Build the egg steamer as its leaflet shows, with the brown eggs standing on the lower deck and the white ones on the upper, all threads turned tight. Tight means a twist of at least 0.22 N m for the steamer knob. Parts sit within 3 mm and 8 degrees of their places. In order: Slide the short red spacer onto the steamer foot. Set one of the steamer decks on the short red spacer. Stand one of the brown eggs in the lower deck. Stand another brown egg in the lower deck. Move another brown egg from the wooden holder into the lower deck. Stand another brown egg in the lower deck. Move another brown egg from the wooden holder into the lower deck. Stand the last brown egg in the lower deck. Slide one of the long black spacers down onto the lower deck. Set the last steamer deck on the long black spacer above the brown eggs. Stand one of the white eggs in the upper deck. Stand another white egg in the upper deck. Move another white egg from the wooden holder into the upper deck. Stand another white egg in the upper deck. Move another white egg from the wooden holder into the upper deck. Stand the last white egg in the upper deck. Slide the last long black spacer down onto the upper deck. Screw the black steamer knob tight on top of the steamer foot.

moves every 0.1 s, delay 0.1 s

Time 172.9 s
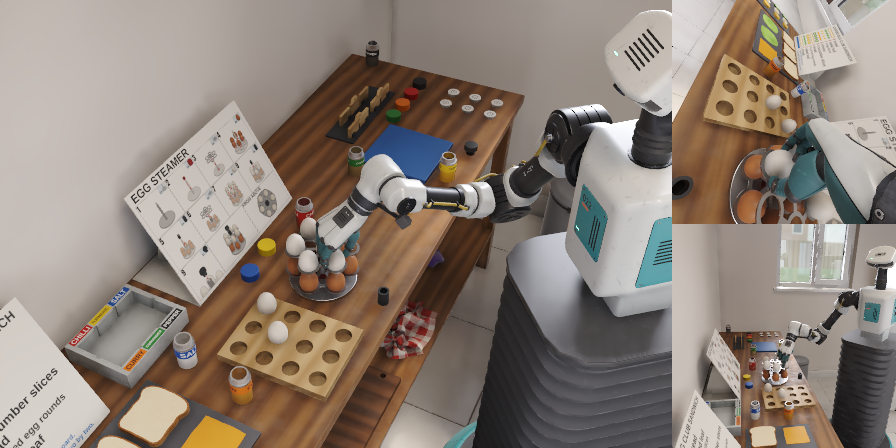C542 R495787543488598517420500440024t515520624i515572626m506544574r490540566l478539559e591769570

Rm500500497r500500497
R501498499t501515497i502485496m500500497r500500497l501500498
R501497499m500500497l501501498
R501496499501500501500m500500497r500500497l500500498
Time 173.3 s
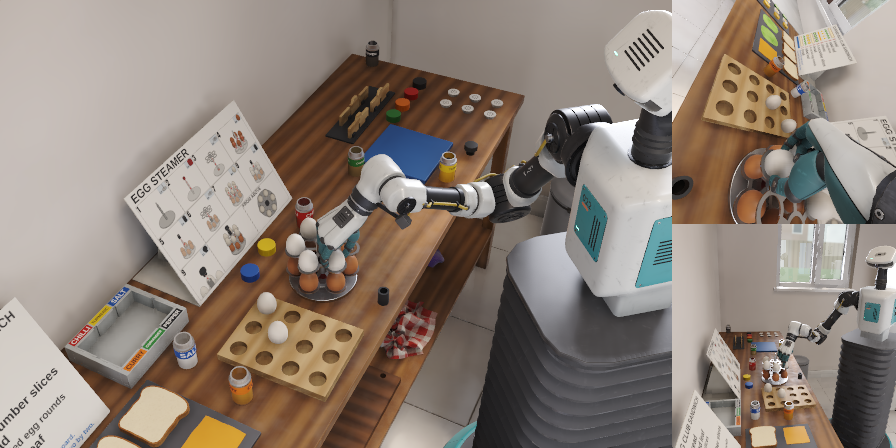C542 R495787543488598517420500440022t515521624i516571625m506544569r490540561l479539555e591769570

R501496498503500503500m500500497l500500498
R501498498504500503500i501486497m500500497r500501497l500500498
R502498498504500503500
R501498498504500503500m500500497l500501498
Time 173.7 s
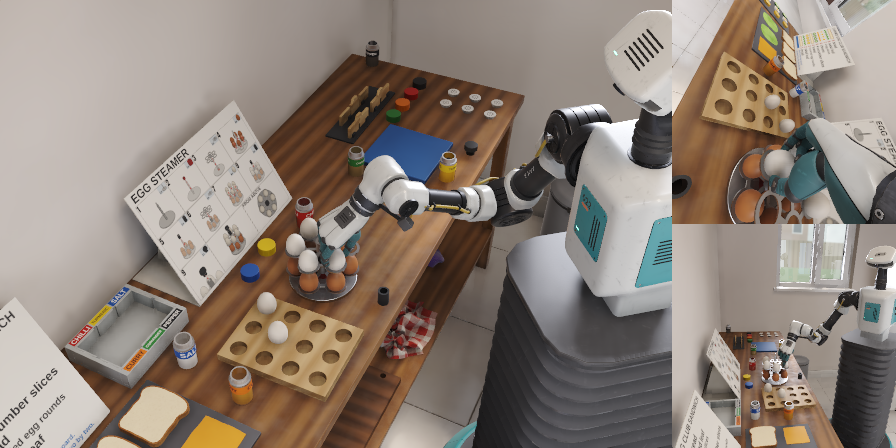C542 R496787543484597521420500441022t515521624i516571625m506544566r490541558l479540553e592771567

R501499498503500503500m500501498r499501498
R501500498
hold
R501500499m500500499r500502499l500501499
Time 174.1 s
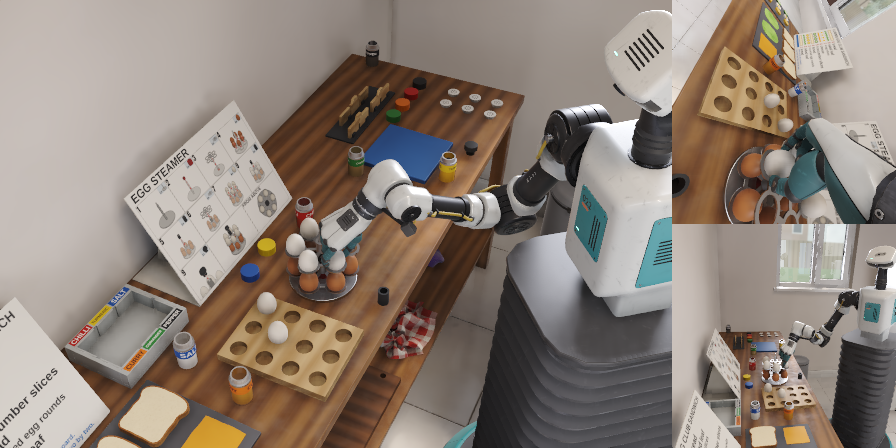C542 R496787542481595524420499440022t515521624i515571625m506545563r490542556l479541551e593772564

R500500499t501511498i501489498r500501500l500501500
R500500499t500504499i500496499m501500500
Rt500499500i500501500m500500501r500499500l500499501
Rt500497500i500503500r500499500
